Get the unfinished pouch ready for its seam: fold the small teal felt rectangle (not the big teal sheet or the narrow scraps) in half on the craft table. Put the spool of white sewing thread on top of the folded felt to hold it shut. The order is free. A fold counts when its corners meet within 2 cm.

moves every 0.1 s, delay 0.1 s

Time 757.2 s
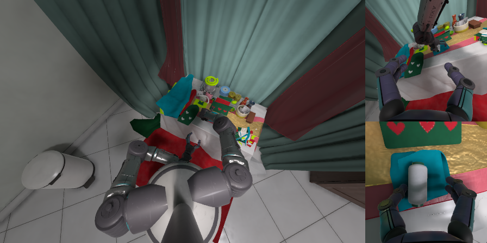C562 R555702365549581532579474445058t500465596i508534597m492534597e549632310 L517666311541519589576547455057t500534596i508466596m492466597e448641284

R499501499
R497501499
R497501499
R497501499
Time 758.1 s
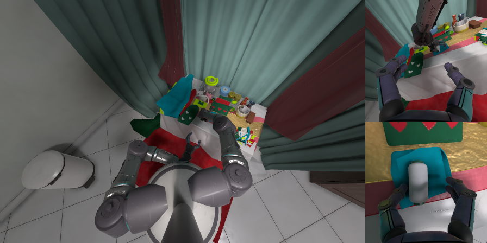C562 R554702364549581532579474445058t500465596i508534597m492534597e548632311 L517666310541519589576547455057t500534596i508466596m492466597e448641284

R500496501502500501500
R499495501503500503500
R500494502504500506500
R500493503505500508500
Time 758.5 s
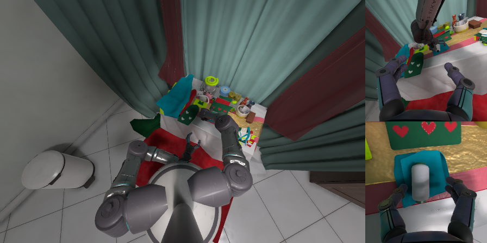C562 R554699365546582535580478444058t500465596i508534597m492534597e551630311 L517666310541519589576547455057t500534596i508466596m492466597e448641284

R499496503504500506500
hold
hold
hold
R499487499501499501500
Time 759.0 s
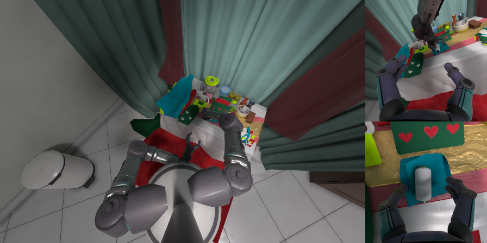C562 R553698366540583538581487444058t500465596i508534597m492534597e554627311 L517666310541519589576547455057t500534596i508466596m492466597e448641284

R498474499502499503500
R496470497502499504500e521478498
R494471495502499504500
R493471493502499504500
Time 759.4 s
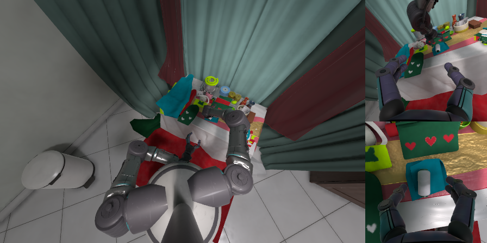C562 R552689365537584541583491444058t500465596i508534597m492534597e561619311 L517666311541519589576547455057t500534596i508466596m492466597e448641284

R493471491502499504500
R492472490502499504500
R492475491501499504500
R495485494501499502500
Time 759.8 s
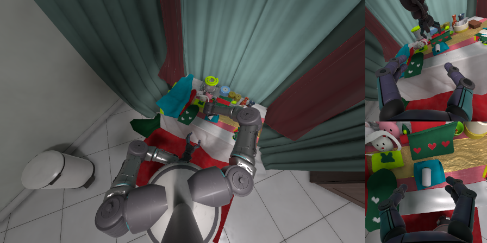C562 R549675362531584544584498446058t500465596i508534597m492534597e568610308 L517666311541519589576547455057t500534596i508466596m492466597e448641284

R498496498
R500501500500500500500
hold
R501504501t500502500i500498500m500499500
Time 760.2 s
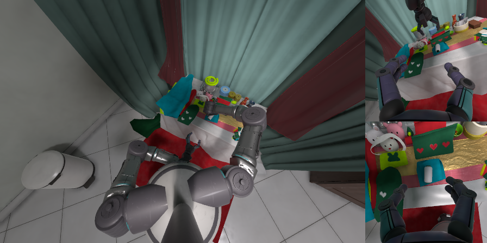C562 R548671360529585545584500446058t500465596i508534597m492534597e570608307 L517666310541519589576547455057t500534596i508466596m492466597e448641284

R505517506t500505500i500495500m500495500
R509531511501500499500t500505500
R510538512502500499500i500495500m500495500
R509538511502500499500i500495500m500495500
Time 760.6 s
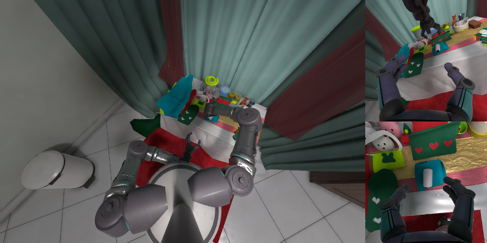C562 R550680363530584546584500446050t500469596i508530597m492530597e568612308 L517666310541519589576547455057t500534596i508466596m492466597e448641284

R507534508502500499500t500501500
R504530505t500502500i500498500
R503525503501500500500t500503500
R502520502t500501500i500498500m500498500
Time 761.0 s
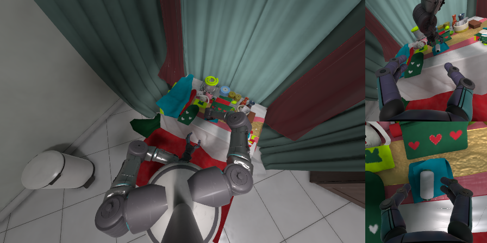C562 R553694367530583547584500446045t500471596i508527597m492527597e562622310 L517666310541519589576547455057t500534596i508466596m492466597e448641284

R500515501501501499500t500506499i500494499m500494499
R500511500t500501500i500499500m500499500
R500507500i500501500m500501500
hold
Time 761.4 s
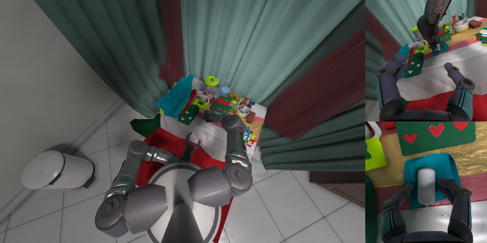C562 R553700367532582548584500445038t500474596i508524596m492524597e558627310 L517666310541519589576547455057t500534596i508466596m492466597e448641284

Rm500502500
hold
Rt500502500i500498500m500498500
Rt500505500i500495500m500495500
hold
Rt500505500i500495500m500495500
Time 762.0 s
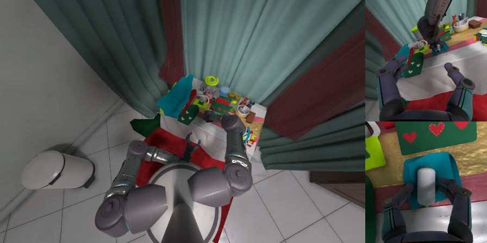C562 R553700367532582548584500445036t500476596i508523597m492523597e558628310 L517666310541519589576547455057t500534596i508466596m492466597e448641284

Rt500505500i500495500m500495500
Rt500505500i500495500m500495500
Rt500505500i500495500m500495500
Rt500505500i500495500m500495500
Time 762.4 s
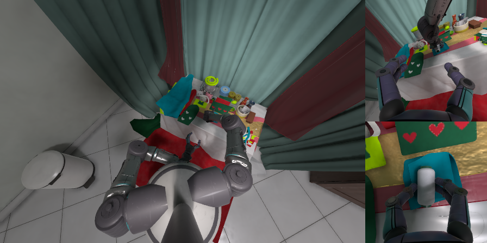C562 R553700367532582548584500445025t500481596i508518597m492518597e558628310 L517666310541519589576547455057t500534596i508466596m492466597e448641284

Rt500501500i500495500m500499500
Rt500504498i500498499m500497499
Rt500510496i500495498m500493498
Rt500516494i500491497m500489497
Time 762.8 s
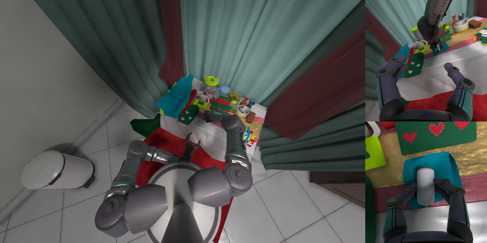C562 R553700367532582548584500445023t500482596i508516597m492517597e558628310 L517666310541519589576547455057t500534596i508466596m492466597e448641284

Ri500490497
Rm500488496
Ri500489497
hold
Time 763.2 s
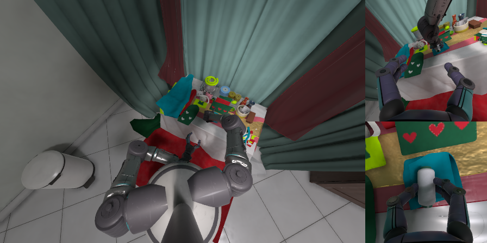C562 R553700367532582548584500445021t500484596i508516596m492517597e558628310 L517666310541519589576547455057t500534596i508466596m492466597e448641284

Ri500490497
Rt500511496i500492497m500489496
R500500500t500509497i500493498m500491497
R502497502501501500500
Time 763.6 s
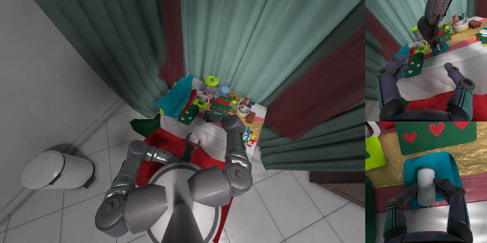C562 R553700367532582548584500445021t500484596i508515596m492517597e558628310 L517666310541519589576547455057t500534596i508466596m492466597e448641284

R505493504501503500500
R506492505500505500500
R507494506500506500500
R505497507500506500500
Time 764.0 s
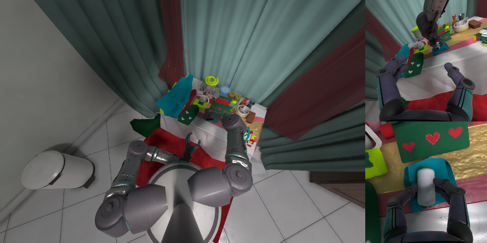C562 R556697369534582547581500441022t500483596i508515596m492517597e558627310 L517666311541519589576547455057t500534596i508466596m492466597e448641284

R502501506500505500500
R498505504500501500500
R496507502500497500500
R494507501500495500500
